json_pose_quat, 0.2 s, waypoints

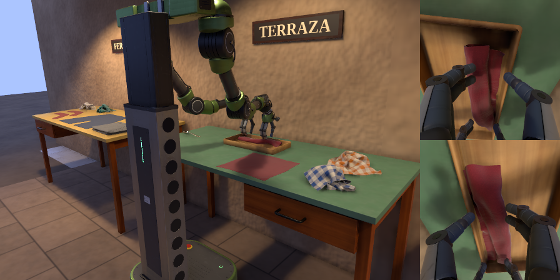R 691 -54 861, -1 -1 -100, -100 0 1, 53, tips 0 -36 146, 12 35 147, -12 34 147. L 692 106 859, -2 0 -100, 100 1 -2, 48, tips 0 33 146, 12 -32 147, -12 -32 147. Base. Camera -868 -1138 1355, 67 69 -26, 71 -70 -4
{"right": {"position": [0.691, -0.054, 0.861], "rotation": [0.007, 0.705, -0.709, -0.003], "gripper": 0.053, "thumb": [0.000, -0.036, 0.146], "index": [0.012, 0.035, 0.147], "middle": [-0.012, 0.034, 0.147]}, "left": {"position": [0.692, 0.106, 0.859], "rotation": [0.005, -0.702, -0.712, 0.008], "gripper": 0.048, "thumb": [0.000, 0.033, 0.146], "index": [0.012, -0.032, 0.147], "middle": [-0.012, -0.032, 0.147]}, "base": [0.000, 0.000, 0.000]}

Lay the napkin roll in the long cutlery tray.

{"right": {"position": [0.688, -0.056, 0.885], "rotation": [-0.017, 0.705, -0.709, 0.022], "gripper": 0.054, "middle": [-0.012, 0.034, 0.146]}, "left": {"position": [0.688, 0.107, 0.885], "rotation": [-0.001, -0.702, -0.712, 0.001], "thumb": [0.000, 0.034, 0.146], "middle": [-0.012, -0.033, 0.147]}}
